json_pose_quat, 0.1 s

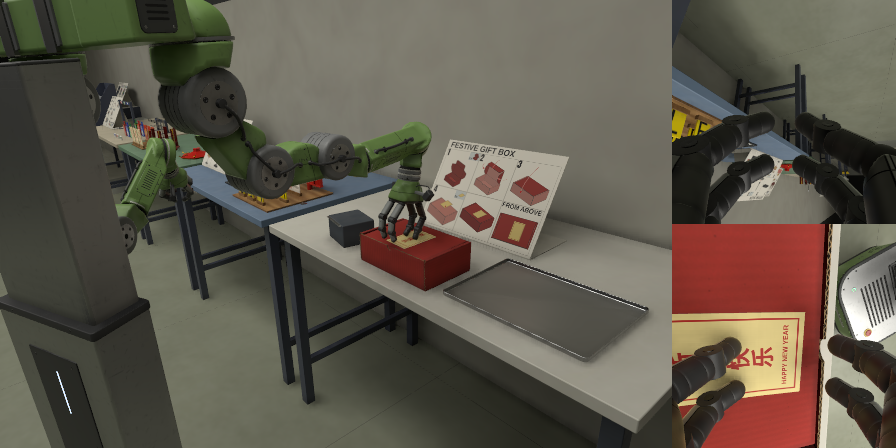R 578 -352 107, -19 9 -98, -88 43 21, 62, tips 18 -38 147, 18 40 147, -18 40 147, -18 -39 146. L 521 402 169, 55 46 -70, -65 76 -1, 14, tips 18 15 146, 18 -15 147, -18 -15 146, -18 15 147. Base. Camera -523 -786 598, 81 47 -36, 48 -88 -7
{"right": {"position": [0.578, -0.352, 0.107], "rotation": [0.058, 0.528, -0.842, -0.091], "gripper": 0.062, "thumb": [0.018, -0.038, 0.147], "index": [0.018, 0.040, 0.147], "middle": [-0.018, 0.040, 0.147], "ring": [-0.018, -0.039, 0.146]}, "left": {"position": [0.521, 0.402, 0.169], "rotation": [0.367, -0.322, 0.863, 0.133], "gripper": 0.014, "thumb": [0.018, 0.015, 0.146], "index": [0.018, -0.015, 0.147], "middle": [-0.018, -0.015, 0.146], "ring": [-0.018, 0.015, 0.147]}, "base": [0.000, 0.000, 0.000]}

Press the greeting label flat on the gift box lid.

{"right": {"position": [0.581, -0.357, 0.102], "rotation": [0.042, 0.530, -0.844, -0.070], "gripper": 0.044, "thumb": [0.018, -0.032, 0.147], "index": [0.018, 0.033, 0.147], "middle": [-0.018, 0.033, 0.147], "ring": [-0.018, -0.032, 0.146]}, "left": {"position": [0.522, 0.401, 0.169], "thumb": [0.018, 0.015, 0.147], "index": [0.018, -0.014, 0.147], "middle": [-0.018, -0.014, 0.146], "ring": [-0.018, 0.015, 0.146]}}
